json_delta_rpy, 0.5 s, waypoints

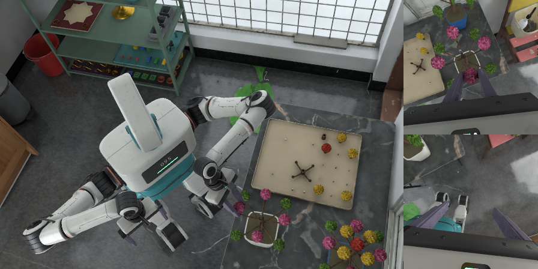R 300 -199 329, 0 0 -100, 0 -100 0, 128. L 442 96 280, 40 14 -91, 35 -94 1, 39. Base. Camera 865 -186 1671, -46 23 -85, 63 76 -14

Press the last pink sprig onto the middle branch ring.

{"right": {"position": {"x": -0.1, "y": 0.0, "z": 0.0}}, "left": {"position": {"x": -1.0, "y": 1.4, "z": -10.3}, "rotation": {"roll": -0.4, "pitch": -0.5, "yaw": -0.4}, "grip": 0.23}, "base": {"forward": -0.2, "left": 0.0, "turn_left": 0.0}}
